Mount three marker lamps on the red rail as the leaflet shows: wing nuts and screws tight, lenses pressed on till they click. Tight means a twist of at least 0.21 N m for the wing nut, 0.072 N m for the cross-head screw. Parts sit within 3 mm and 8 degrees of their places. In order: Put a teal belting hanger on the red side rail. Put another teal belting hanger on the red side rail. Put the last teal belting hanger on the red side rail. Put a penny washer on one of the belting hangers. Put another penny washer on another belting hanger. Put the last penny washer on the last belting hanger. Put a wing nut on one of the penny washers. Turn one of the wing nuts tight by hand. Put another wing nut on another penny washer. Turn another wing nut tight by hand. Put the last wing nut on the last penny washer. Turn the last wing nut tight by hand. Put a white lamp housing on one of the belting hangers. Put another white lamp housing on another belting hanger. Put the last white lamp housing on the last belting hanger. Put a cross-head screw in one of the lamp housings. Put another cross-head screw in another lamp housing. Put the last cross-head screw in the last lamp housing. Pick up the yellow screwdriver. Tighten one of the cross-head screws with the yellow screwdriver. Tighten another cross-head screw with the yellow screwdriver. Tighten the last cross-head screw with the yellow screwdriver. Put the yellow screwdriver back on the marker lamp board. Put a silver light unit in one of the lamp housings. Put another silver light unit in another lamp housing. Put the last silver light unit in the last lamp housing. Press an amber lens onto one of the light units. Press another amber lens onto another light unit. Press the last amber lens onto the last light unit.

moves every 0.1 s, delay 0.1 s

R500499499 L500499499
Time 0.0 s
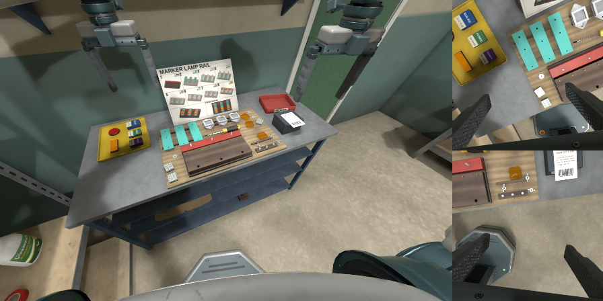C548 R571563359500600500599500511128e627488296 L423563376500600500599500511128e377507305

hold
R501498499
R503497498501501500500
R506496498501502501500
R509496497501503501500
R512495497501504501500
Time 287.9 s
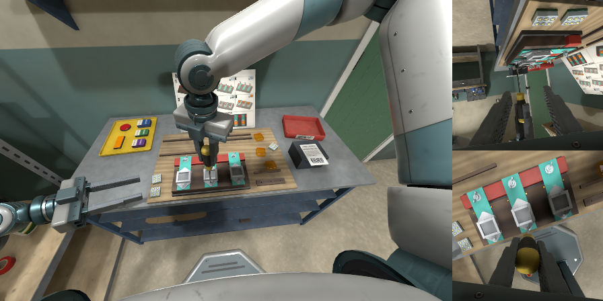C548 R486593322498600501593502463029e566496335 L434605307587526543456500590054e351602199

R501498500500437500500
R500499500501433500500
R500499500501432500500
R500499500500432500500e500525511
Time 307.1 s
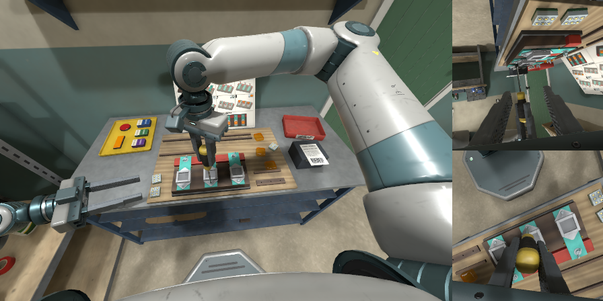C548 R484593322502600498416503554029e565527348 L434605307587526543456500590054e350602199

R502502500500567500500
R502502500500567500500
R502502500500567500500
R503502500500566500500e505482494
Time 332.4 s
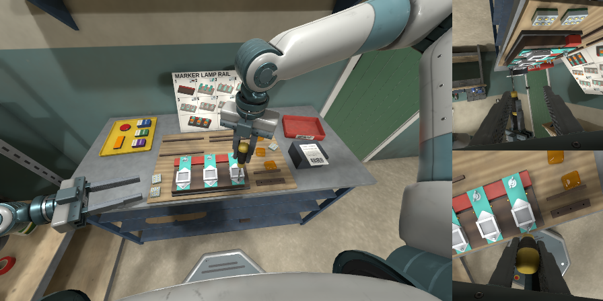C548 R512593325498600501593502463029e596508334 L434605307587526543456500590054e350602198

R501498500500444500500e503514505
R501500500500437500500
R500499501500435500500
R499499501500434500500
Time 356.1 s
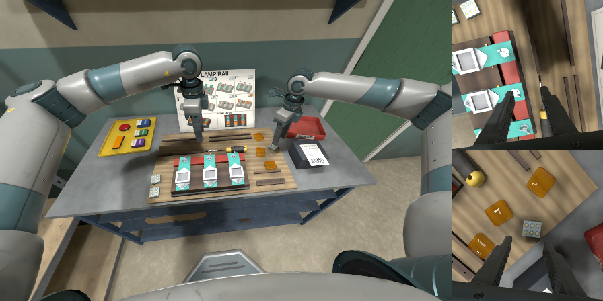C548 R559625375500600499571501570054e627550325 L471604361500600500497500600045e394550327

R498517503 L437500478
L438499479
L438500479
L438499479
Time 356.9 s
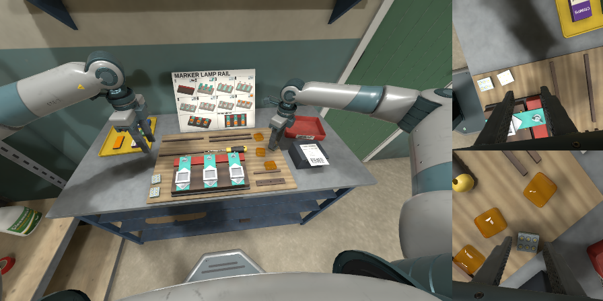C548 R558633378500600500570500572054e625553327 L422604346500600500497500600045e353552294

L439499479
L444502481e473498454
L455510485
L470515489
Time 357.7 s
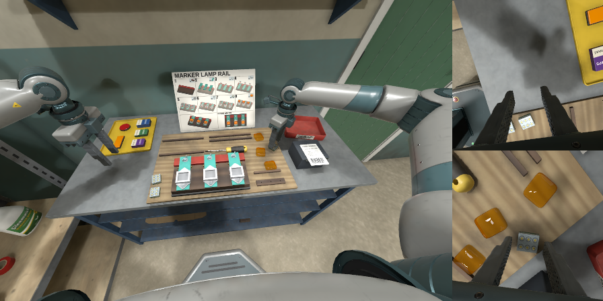C548 R558633378500600500570500572054e625553327 L395609337500600500497500600045e341553273

hold
hold
R501499499 L502500500
hold
hold
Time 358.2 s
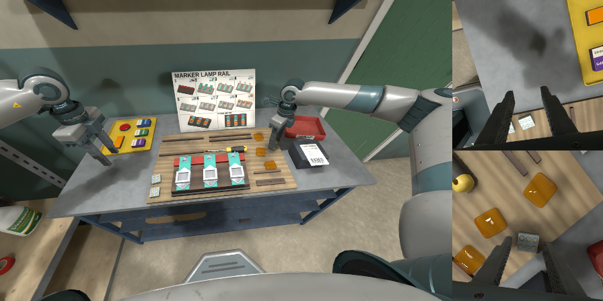C548 R558633378500600500570500572054e625553327 L395609337500600500497500600045e341553273

hold
R501503499
R501507499
R501512499
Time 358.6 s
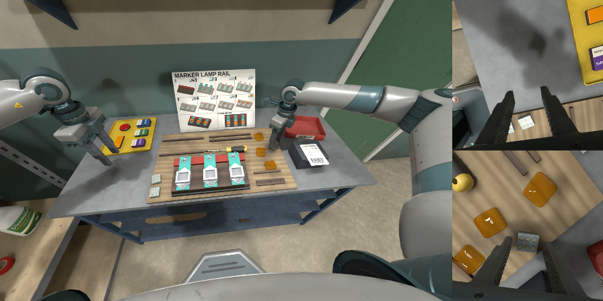C548 R558634378500600500570500572054e625554327 L395609337500600500497500600045e341553273

R500513499
R500510499
hold
hold
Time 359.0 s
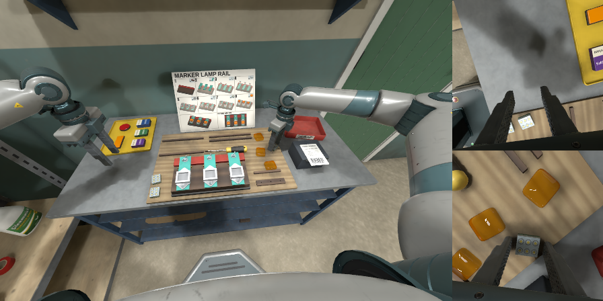C548 R558638378500600500570500572054e625556327 L395609337500600500497500600045e341553273

hold
R500499499500499500460
R500499499500499500460
R500499499500500500462
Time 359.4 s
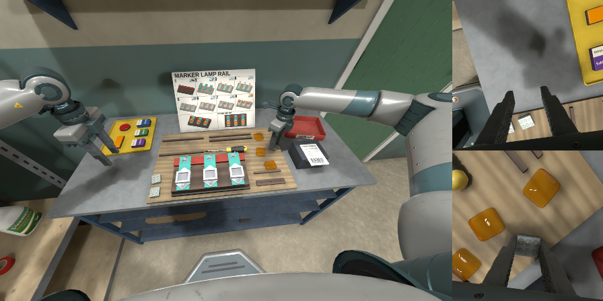C548 R558638378500600500569500572037e625556327 L395609337500600500497500600045e341553273

hold
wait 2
R501483499
R500466498
R495451495501501500500e499476501 Le501502502
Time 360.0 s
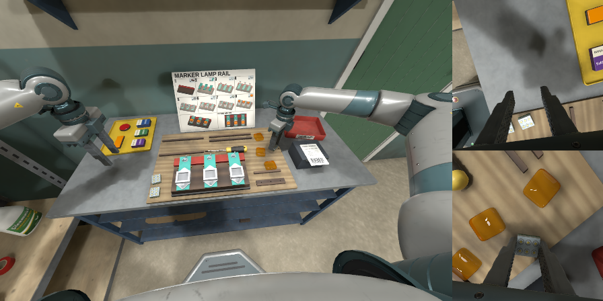C548 R558637378500600500570500572036e625555327 L395609337500600500497500600045e341553273

R488449488500503499500e497473502
R475461477500510500500
R464478465499516500500
R457492458499519500500
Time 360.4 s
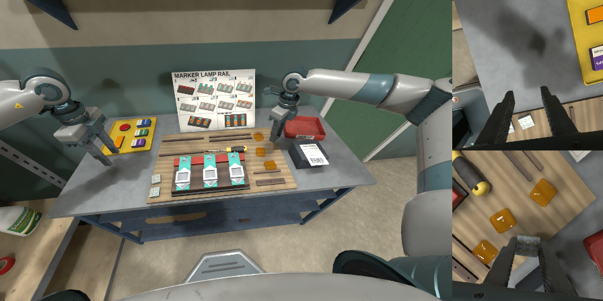C548 R554620374500600501573499568036e625546327 L395609337500600500497500600045e341554273

R454497456499520500500
R453500456499520501500
R453500456499520501500
R453500455500519501500e465495520
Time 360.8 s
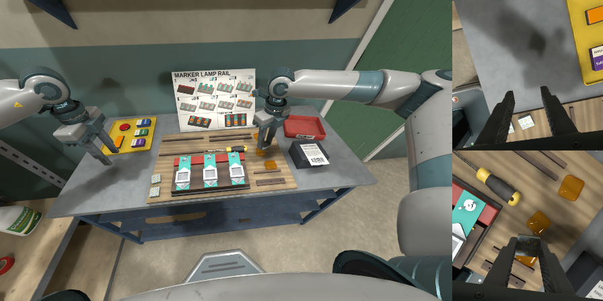C548 R537618359501600501588499548036e617545332 L395608337500600500497500600045e341554273

R453499455500519501500e461496521
R454499456500519501500e459497520
R457502458499519501500e456502520 Le499498502
R467509467499515500500e463506516
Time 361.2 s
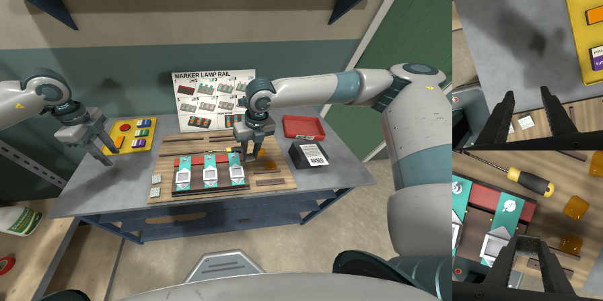C548 R518618341501600501597499522036e600544341 L395609337500600500497500600045e341554273

R477514478499510501500e474509510
R490514488499505501500e488510505
hold
R500500499
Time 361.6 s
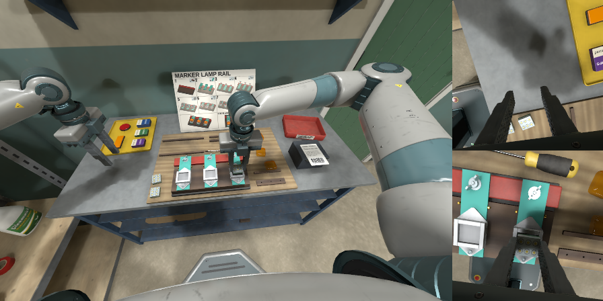C548 R510623334501600500599499510036e594547344 L395609337500600500497500600045e341553273

hold
hold
hold
hold
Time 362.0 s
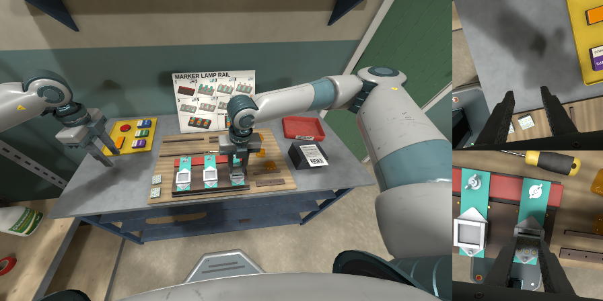C548 R510624334500600500599500510036e593548344 L395610337500600500497500600045e341554273

R501500499
R501503499
R500505499
R500506500
R501505500
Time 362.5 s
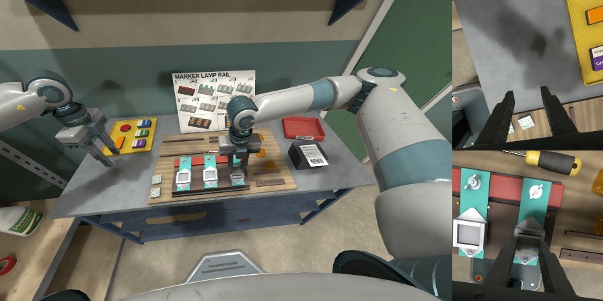C548 R510625334500600500599500510036e593549344 L395610337500600500497500600045e341554273

R501506499
R501505499500500500500
hold
hold
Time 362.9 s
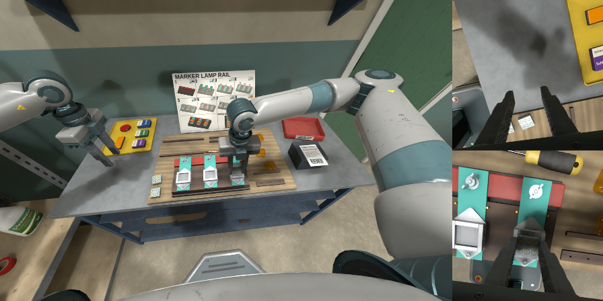C548 R510627334500600500599500510036e593550344 L395610337500600500497500600045e341554273

hold
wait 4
R500499500500500500512 L513506497500497500500
R500497500 L526513495500494500500
R500484500 L540520493500491500500
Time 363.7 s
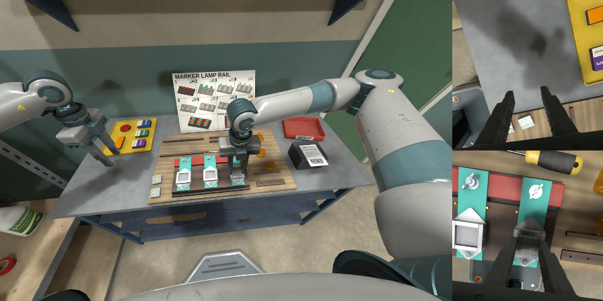C548 R510627334500600500599500510036e593550344 L396611337500600500496500600045e341554274

R502468499 L547523493500489500503
R505453500 L551525491500488500500
R511447502 L551526491500487500500
R527457508 L545527492500488500500
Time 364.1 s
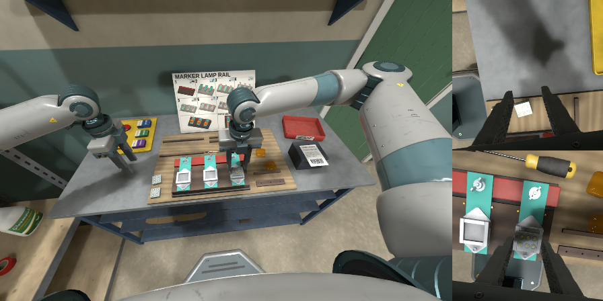C548 R510615334500600500599500510048e595540343 L414620334500600499481500598048e348561285

R542473514 L537528494500491500500
R555488519 L524528496501495500500e512515514
R558495521 L514526497
R559499521 L505518498500499499500
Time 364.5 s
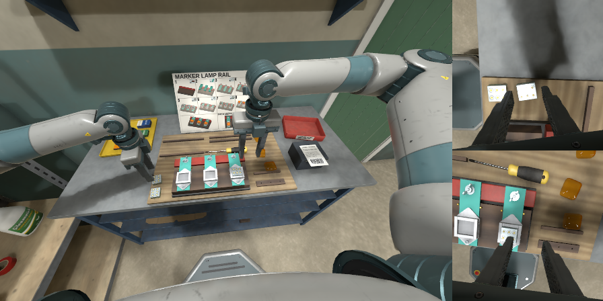C548 R523606339500600500599500510048e608538337 L426630333499600499471500596048e352566291

R559500520e549506467
R559499520e545504466
R559499521e539504467
R559499521
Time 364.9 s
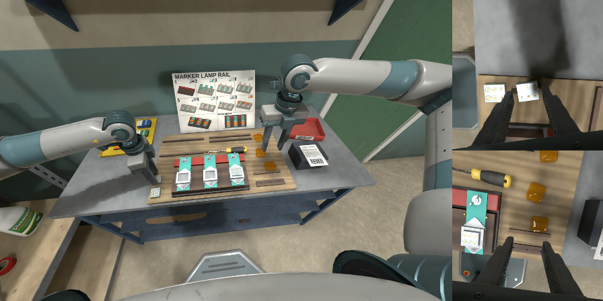C548 R547605348500600500599500510048e630540321 L427635332500600499470501595048e353568291

R557501520
R546508515
R532515511
R516513506
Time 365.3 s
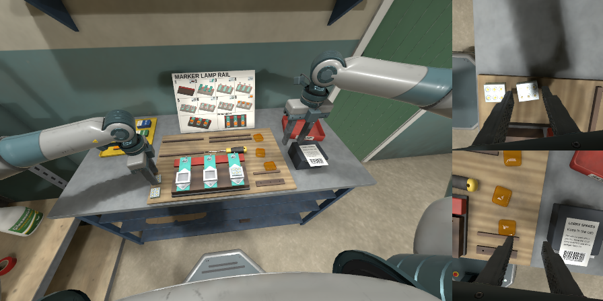C548 R566607355500600499599501510048e640544312 L427634333500600499470501595048e352568291

R506506502
hold
hold
hold
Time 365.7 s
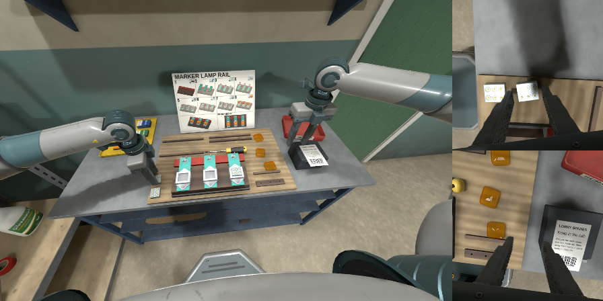C548 R569610356500600500599500510048e641545311 L427635333500600499470501595048e352568291

hold
L500503499
L500507499
L500512499
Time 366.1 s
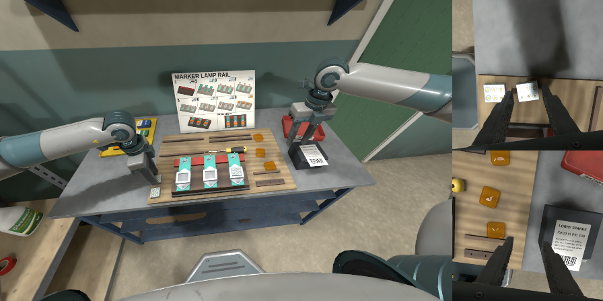C548 R569610356500600500599500510048e641545311 L427635333500600499470501595048e352568291

L500513499
L500509499
L500504499
hold
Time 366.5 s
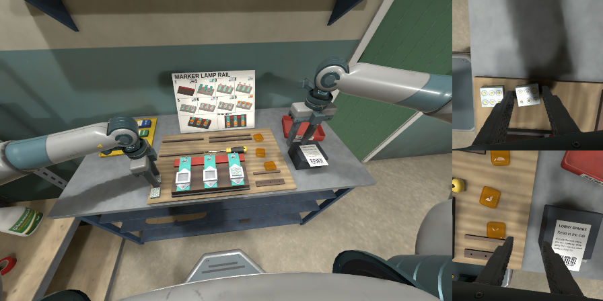C548 R569610356500600500599500510048e641545311 L427639332500600499470501595048e353570291

hold
L500499499501500500460
L500499499501500500460
L500499499500500500460
L500499499500500500490
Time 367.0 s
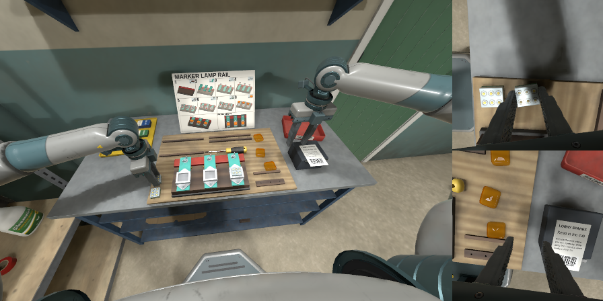C548 R569610356500600500599500510048e641545311 L427640332500600500470500595037e353570291

L500499499500500500490
L500499499500500500490
hold
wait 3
L500482500
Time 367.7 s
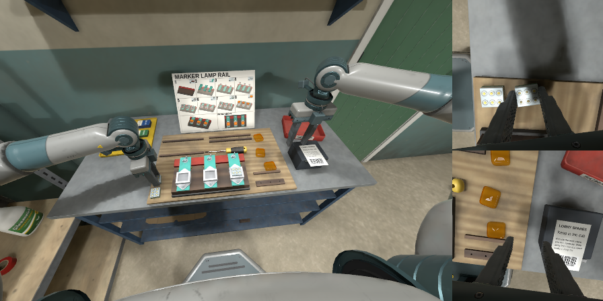C548 R569610356500600500599500510048e641545311 L427640332500600500470501595037e353570291

L501465500
L506451499500495500500
L514451497500487501500e507476516
L524464496500472501500e516482524
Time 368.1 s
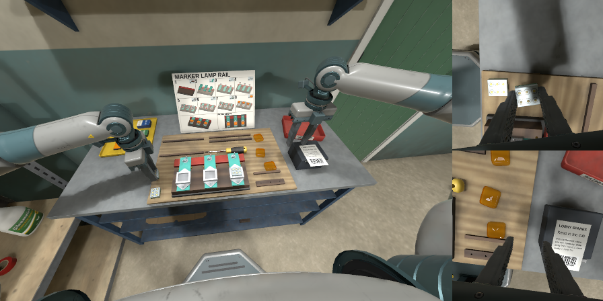C548 R569610356500600500599500510048e641545311 L429625332500600500464500593037e354564294

L531480495500458500500
L536492494500450500500
L539497494500447500500
L541499494500447500500
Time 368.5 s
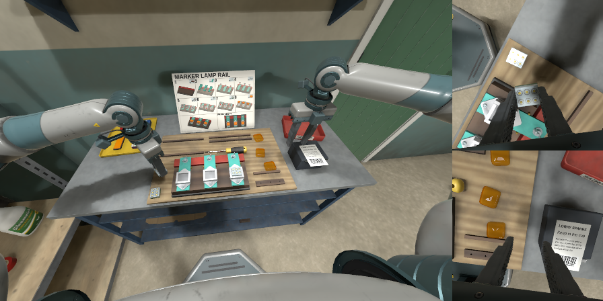C548 R569610356500600500599500510048e641545311 L441620331499600500419499558037e362562304

L541500494500447499500e532504529
L539502494500450499500e531505526
L530509495500461499500e525507519
L519515496500475500500e516513511
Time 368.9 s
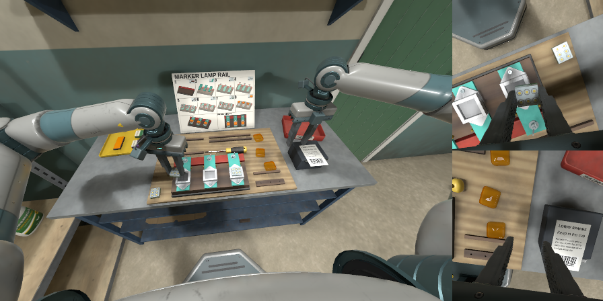C548 R569610356500600500599500510048e640544311 L455621329500600500400500501037e373564313

L509513497500487500500e509510505
hold
hold
hold
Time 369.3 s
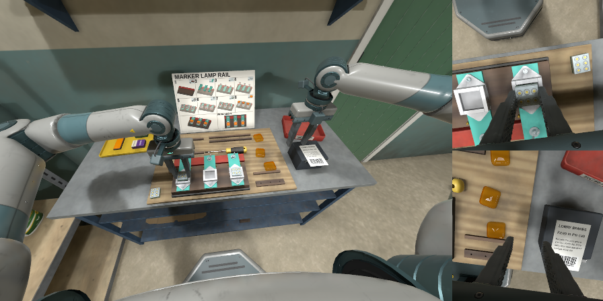C548 R569610356500600500599500510048e641545311 L458625328500600499401500489037e375566315

hold
hold
L498499499
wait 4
L499500499
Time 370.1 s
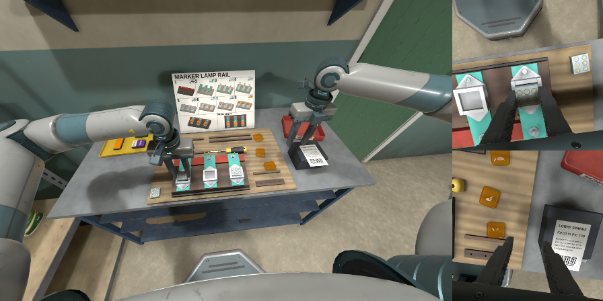C548 R569610356500600500599500510048e641545311 L457625328500600499401500489037e374566314

L499501500
L499503500
L499504499
L499505499
L499505499
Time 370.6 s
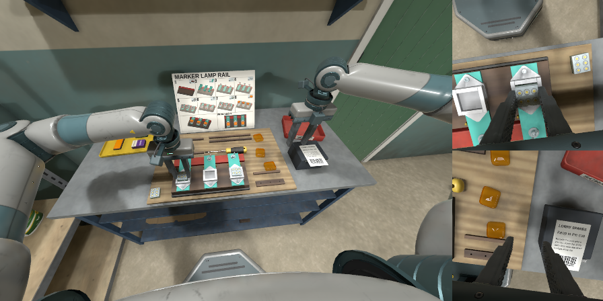C548 R569610356500600500599500510048e641545311 L457626329500600499401500489037e374567314

hold
L500501499501500500500
hold
hold
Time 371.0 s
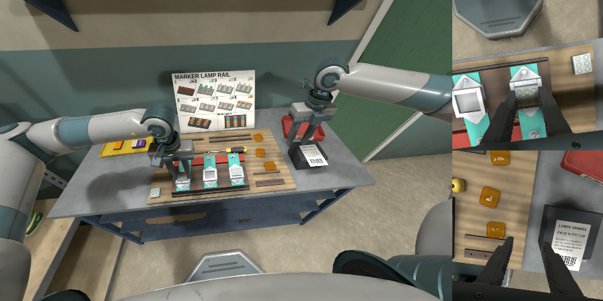C548 R569610356500600500599500510048e641545311 L457627329500600500401500489037e374568314

L499500499500500500512
hold
hold
L500492499
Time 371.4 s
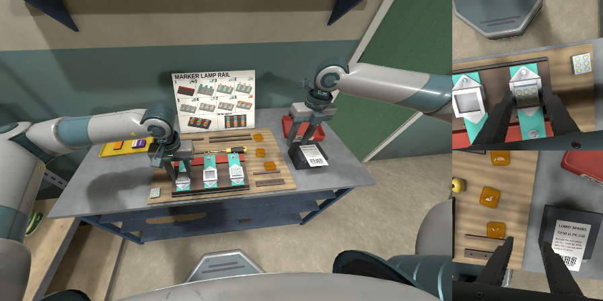C548 R569610356500600500599500510048e641545311 L457627329500600500401500489048e374568314

L500481499500499500500
L481478492500498500500
L452486480500497500500
L433497473500496500500
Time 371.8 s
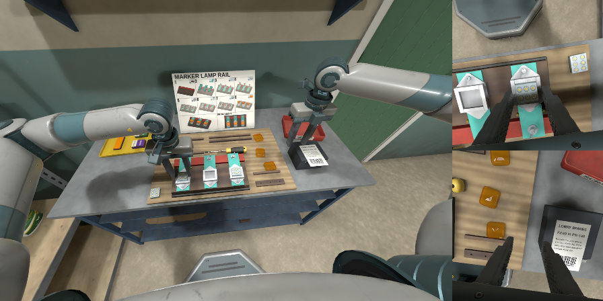C548 R569610356500600500599500510048e640545310 L453622327499600500401499488049e368564309

L434504472500496499500
L450513478
L469522486
L484529493499499501500e490511482
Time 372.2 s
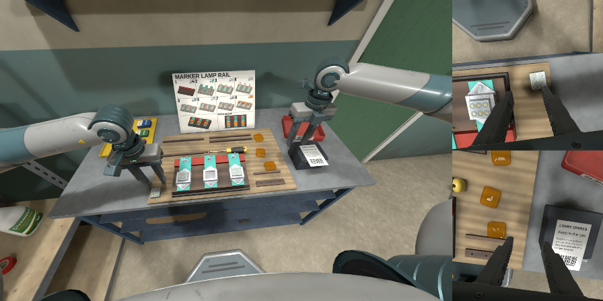C548 R569610356500600500599500510048e641545311 L434623319501600501401501484049e353565293

L494532497
L498525498
L500513499
hold
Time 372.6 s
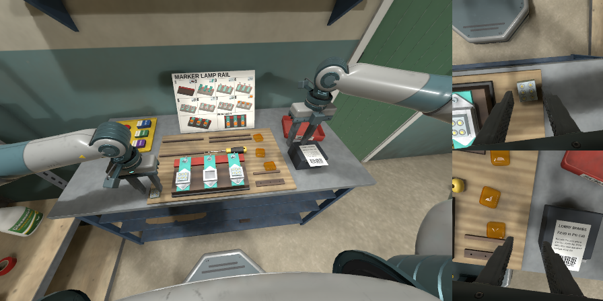C548 R569610356500600500599500510048e641545311 L429634317500600499401500483049e350569287

L500500499
hold
hold
L500501500
L500505500501499500500
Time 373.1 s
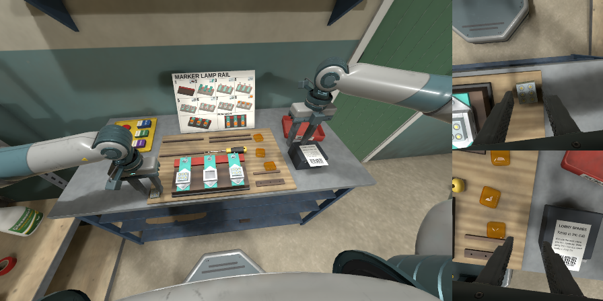C548 R569610356500600500599500510048e641545311 L429635318500600500401500483049e350570287

L501509500
L501512500
L500510499
L500506499
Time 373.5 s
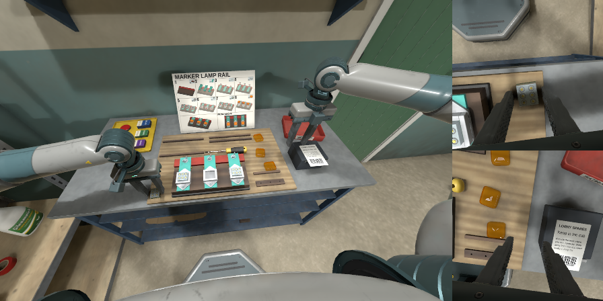C548 R569610356500600500599500510048e641545311 L430639318500600500402500482049e350572287

hold
hold
L500499499500500500460
L500499499500500500460
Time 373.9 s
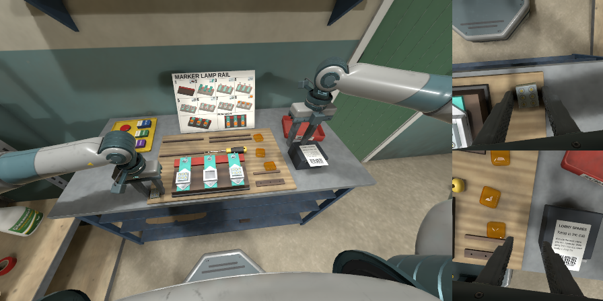C548 R569610356500600500599500510048e641545311 L430640318500600500402500482037e351573287

L500499499500500500463
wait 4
L499496499
L499482499
L501466500500501500500
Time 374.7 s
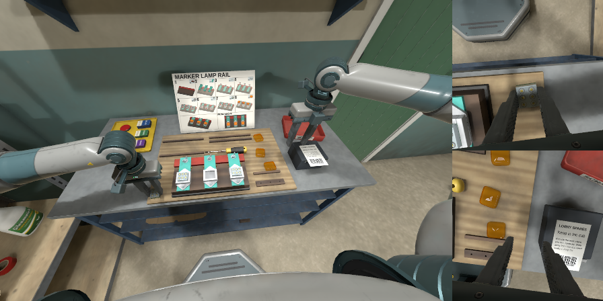C548 R569610356500600500599500510048e641545311 L429639318500600500402500482033e350572287

L508453501500505500500
L517450504500512500500e513473525
L534463508499528500500e527480540
L549479512499544500500e541490551
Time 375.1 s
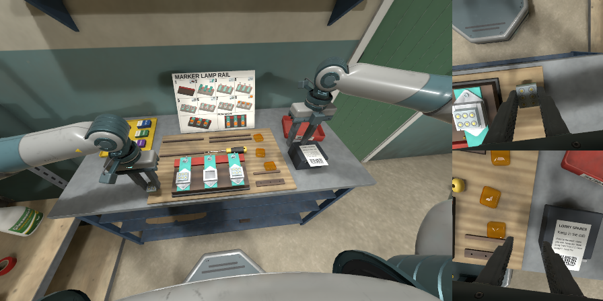C548 R569610356500600500599500510048e641545311 L433623319500600501400500492033e355563295

L560493514499554500500e552500556
L563498515500556500500e555503553
L564499514501556500500e559501549
L564499514501556499500
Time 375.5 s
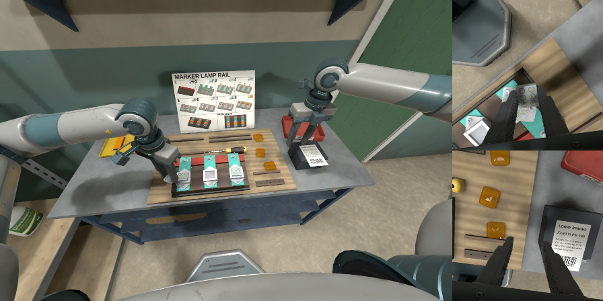C548 R569610356500600500599500510048e641545311 L452620324499600499412500548033e369563310

L563499515500556499500
L560501515500554499500
L547508511501542499500
L531515506501528499500
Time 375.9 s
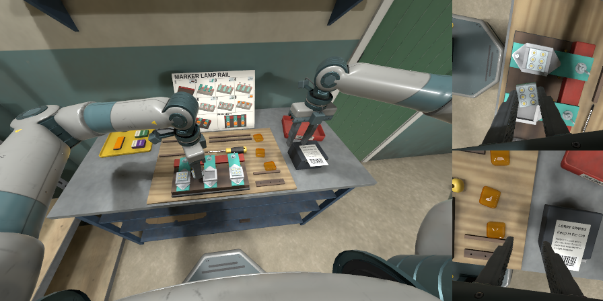C548 R569610356500600500599500510048e640544311 L477620330499600499472500596033e396563327

L514513502501514499500
hold
hold
hold
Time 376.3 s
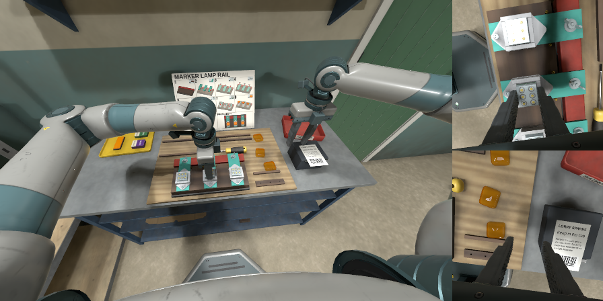C548 R569610356500600500599500510048e640544311 L483624331500600500490500599033e399565328

hold
L499500499
hold
L499501499
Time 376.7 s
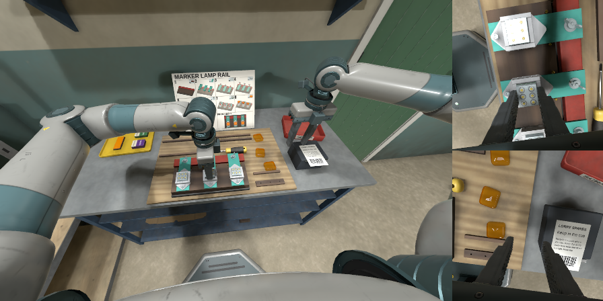C548 R569610356500600500599500510048e640545311 L483624331500600500490500599033e399565328

L499502499
L499503499
L499503499
L499502499
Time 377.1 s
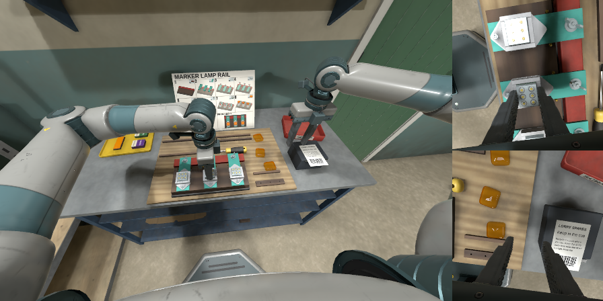C548 R569610356500600500599500510048e640545311 L483625331500600500490500599033e399566328

L500501499
hold
hold
L499500499
hold
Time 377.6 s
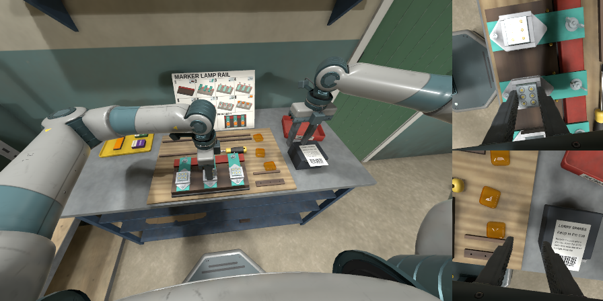C548 R569610356500600500599500510048e640545311 L483626331500600500490500599033e399567328

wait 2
R488508495500499500504 L499501499500500500512
R476518492500498500510 L499498499
R463529488500497500500 L499484499
R458533487501496500503e476513526 L498467500
